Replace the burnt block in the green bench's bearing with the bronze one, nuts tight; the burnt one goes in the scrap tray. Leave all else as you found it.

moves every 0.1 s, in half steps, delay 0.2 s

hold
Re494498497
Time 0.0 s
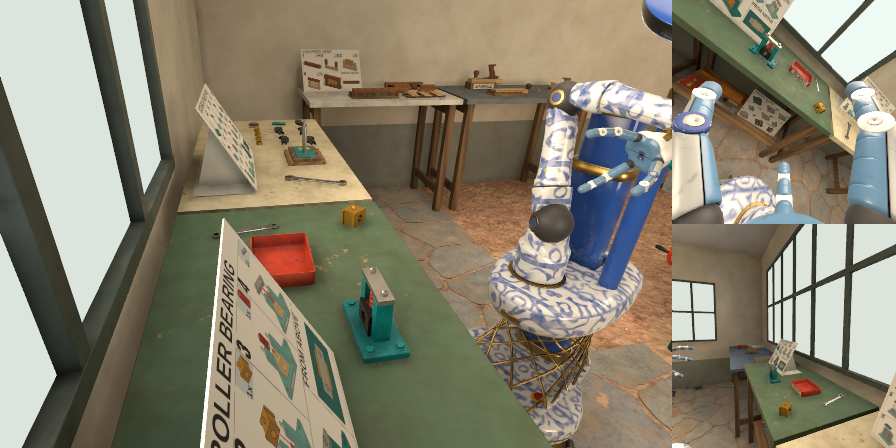C527 R639569451408532476471487595142t500418647i571541647m429541647e657549537

Re483496490
Re476494485
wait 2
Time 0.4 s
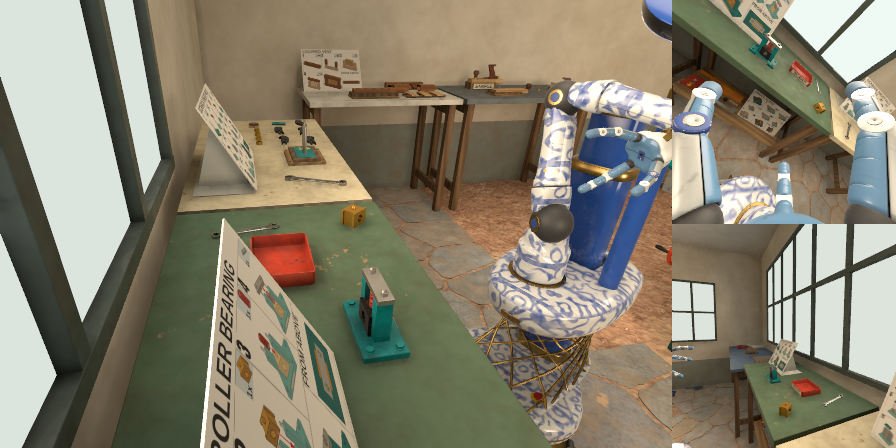C527 R639569451408532476471487595142t500418647i571541647m429541647e654548535

hold
B501500499
B505501496
B513502490
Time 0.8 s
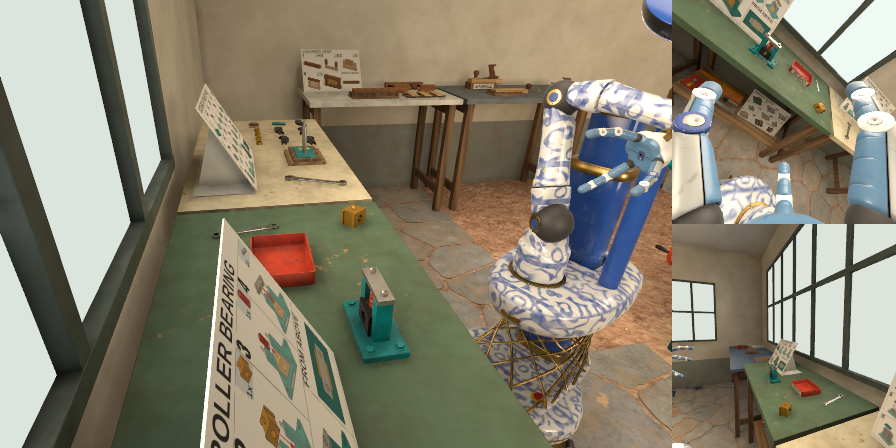C527 R638569451408532476471487595142t500418647i571541647m429541647e653548534

B522502483
B529503476
B536504471
B542504466
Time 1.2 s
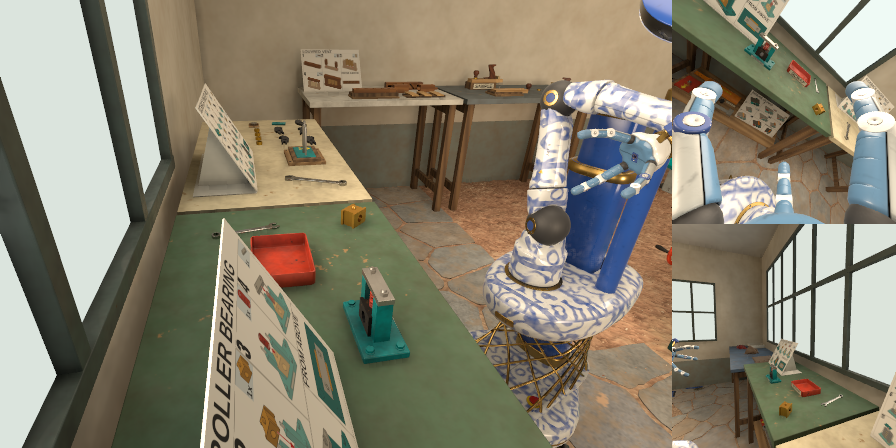C527 R629569446407532481476487596142t500418647i571541647m429541647e648548529

B547504462
B550504460
B552505458
B553505457
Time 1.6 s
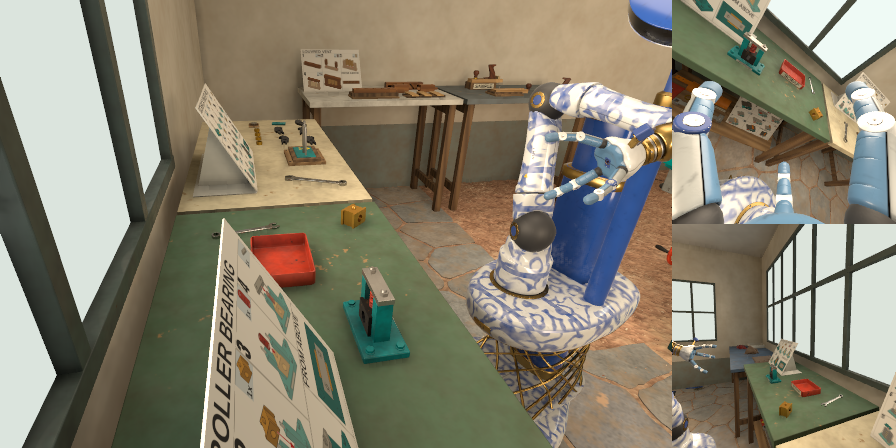C527 R606569438406532491486487598142t500418647i571541647m429541647e634548519

B553504458
B551504460
B547504462
B542504466
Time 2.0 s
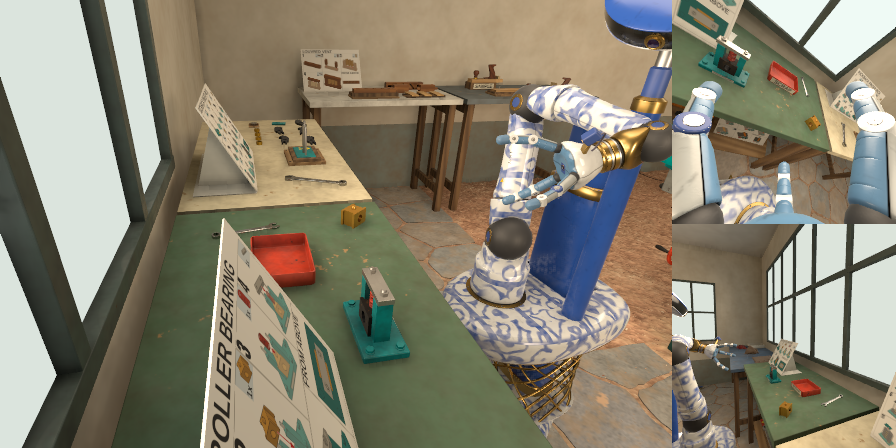C527 R579569432405532503499487599142t500418647i571541647m429541647e617548508

B536504471
B530503476
B522502482
B514502488
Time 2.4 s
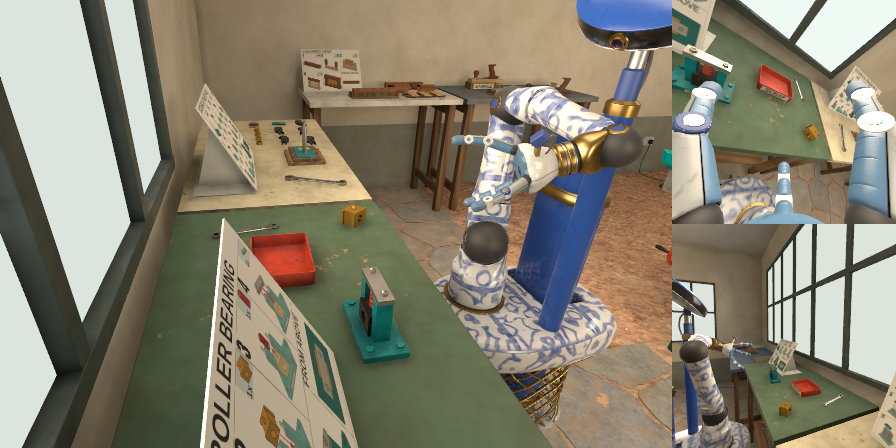C527 R559569430406532512508487599142t500418647i571541647m429541647e604548502

hold
hold
hold
hold
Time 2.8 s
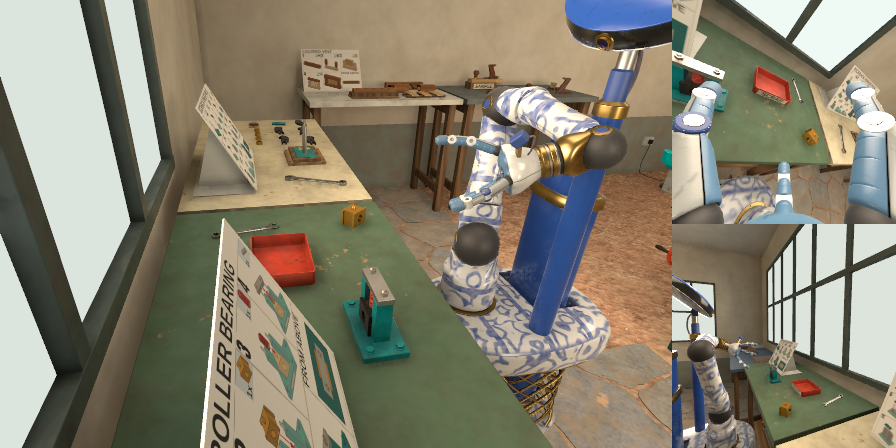C527 R555569430406532514510487599142t500418647i571541647m429541647e601548501

hold
R500494500
R500486500e500486500
R500478500e500474500
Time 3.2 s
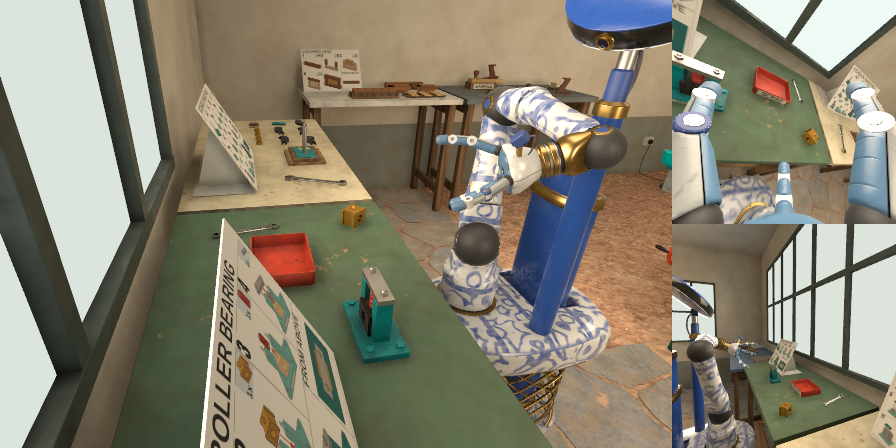C527 R555568430406532514510487599142t500418647i571541647m429541647e601548501

R500468500e500464500
R500460500e500460500
R500452500e500458500
R500448500e500460500
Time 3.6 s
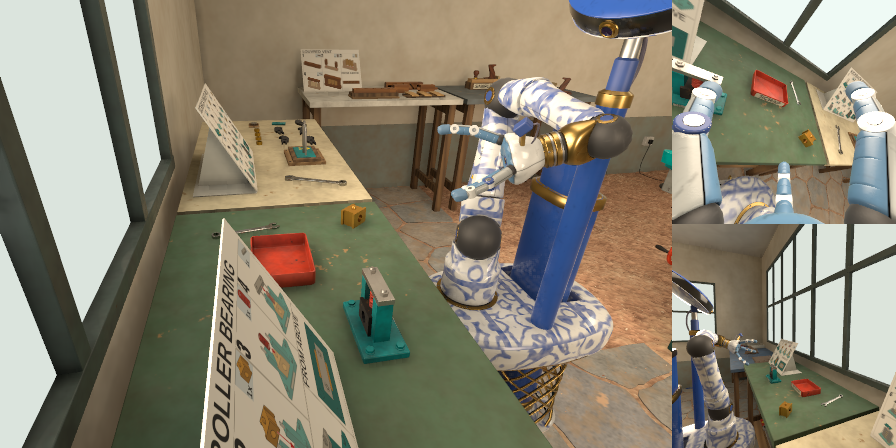C527 R555561430406532514510487599142t500418647i571541647m429541647e601541501

R500452500e500460500
R500460500e500460500
R500460500e500460500
R500458500e500460500
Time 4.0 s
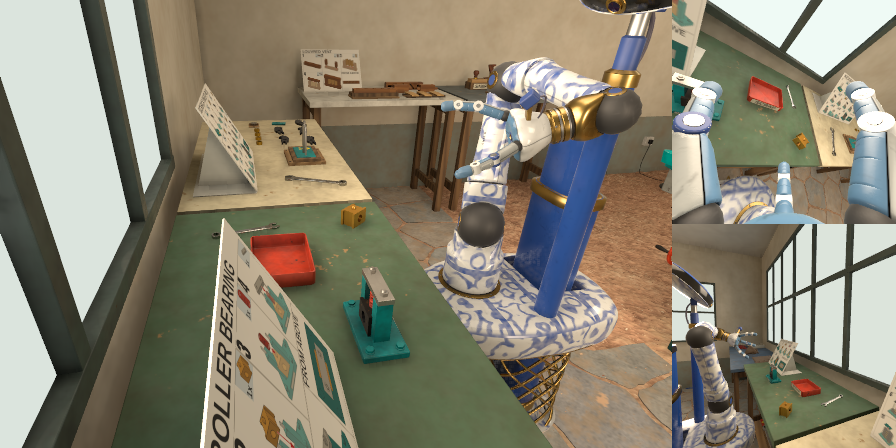C527 R555550430406532514510487599142t500418647i571541647m429541647e601532501

R500460502e500460500
R498464500e500460500
R498460500e500460500
R500458500e500460500
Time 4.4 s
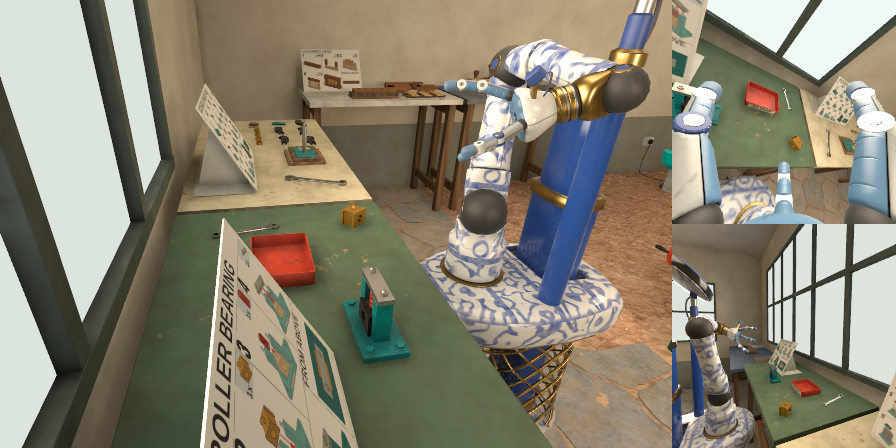C527 R555543430406532514510487599142t500418647i571541647m429541647e601524501

R500460500e500460500
R500460500e500460500
R500460500e500460500
R500458500e500460500
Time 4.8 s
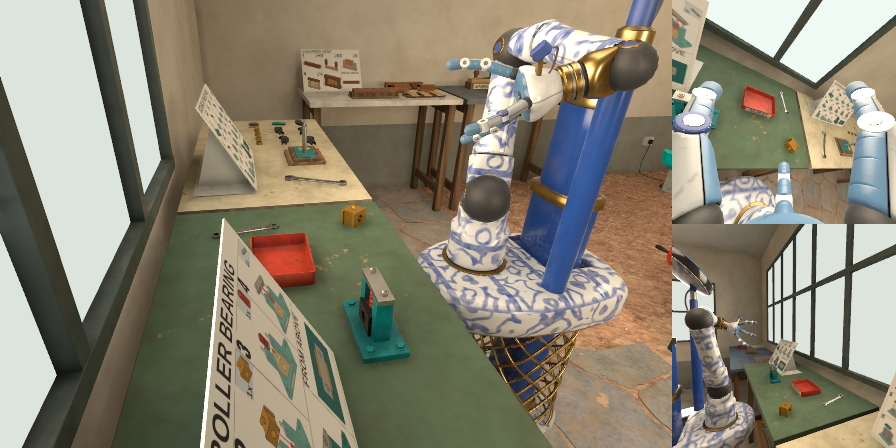C527 R555533430406532514510487599142t500418647i571541647m429541647e601515501

R500460500e500460500
R500460500e500460500
R500460500e500460500
R500462500e500460500
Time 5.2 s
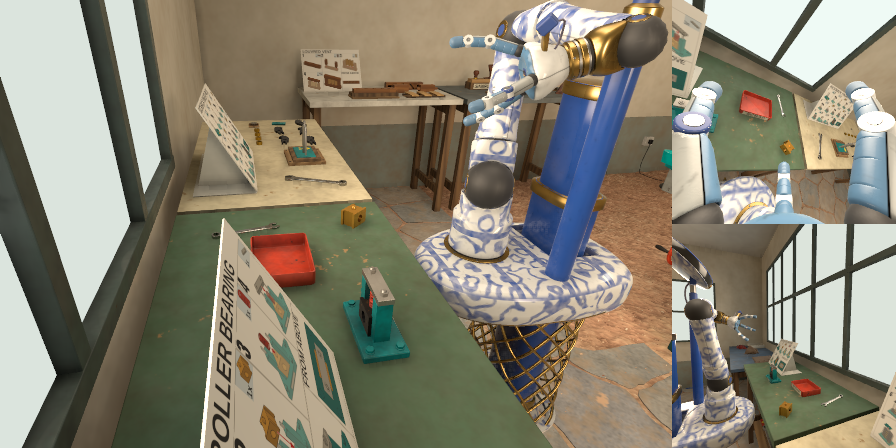C527 R555525430406532514510487599142t500418647i571541647m429541647e601506501

R500460500e500460500
R500462500e500460500
R500460500e500460500
R500460500e500460500
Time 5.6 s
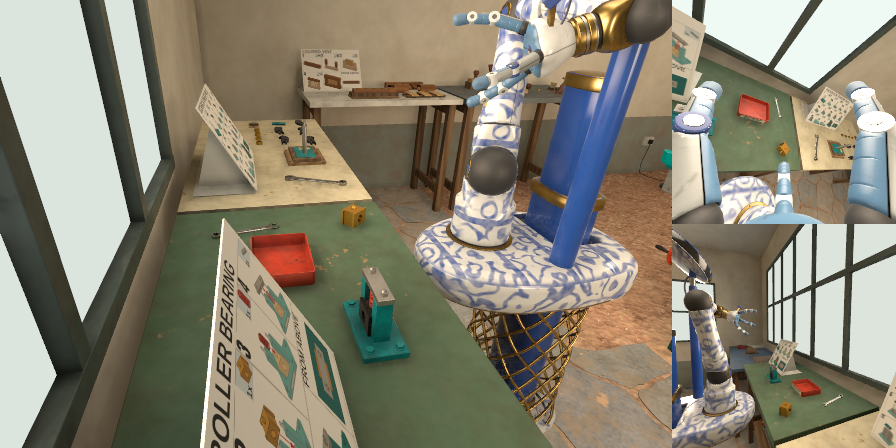C527 R555516430406532514510487599142t500418647i571541647m429541647e601497501

R500462500e500460500
R500466502e500460500
R500474500e500462500
R500484500e500476500
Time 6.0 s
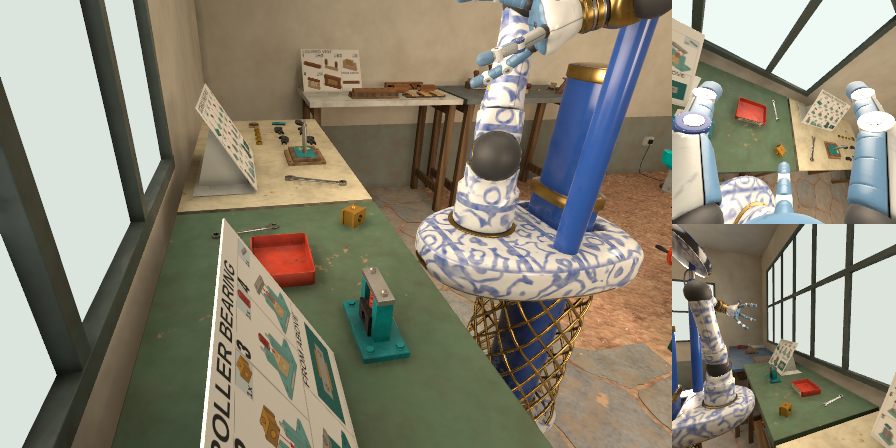C527 R555507430406532514510487599142t500418647i571541647m429541647e601489501

hold
hold
hold
hold
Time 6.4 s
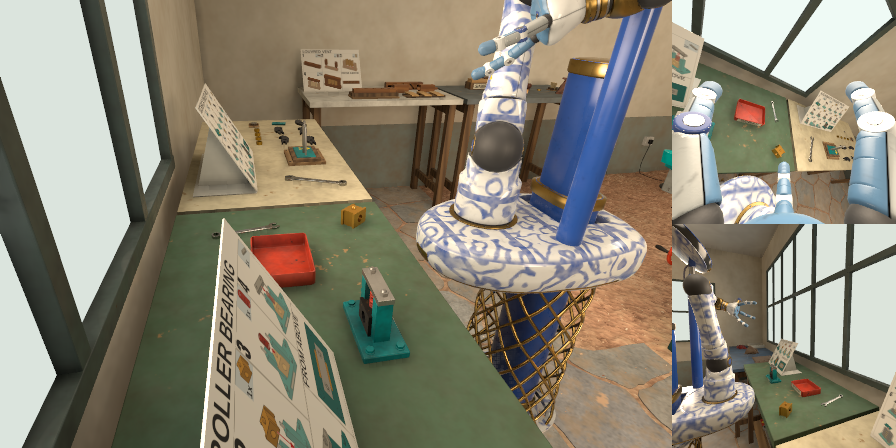C527 R555506430406532514510487599142t500418647i571541647m429541647e601486501

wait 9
R489494481492496503500t500503500i497498500m503499500
R479488463485492508500t500509500i493496500m507496500
R473486453481490509500t500512500i490494500m510494500
R473482449479490509500t500510500i491495500m509494500
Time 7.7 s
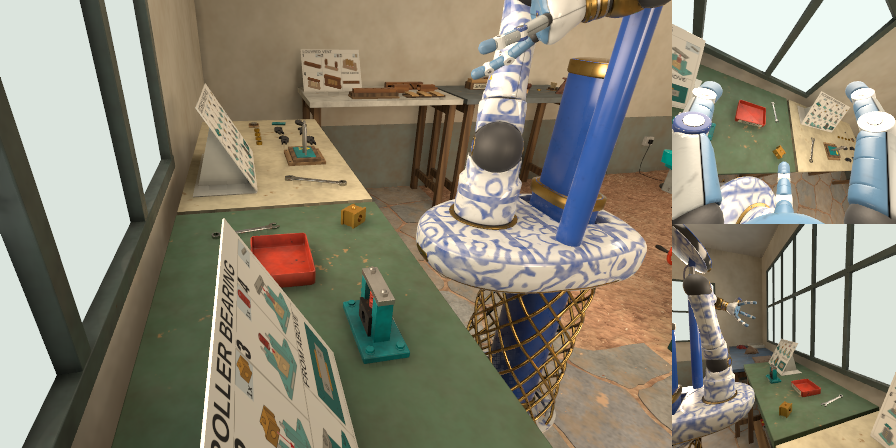C527 R554505427406531511508491599142t500420647i569539647m431540647e601485500

R472480445479488511500t500507500i491495500m509495500
R472478439478484513500t500505500i491495500m509495500
R473476433475482511500t500505500i491495500m509495500
R472474429475480511500t500506500i491495500m509495500
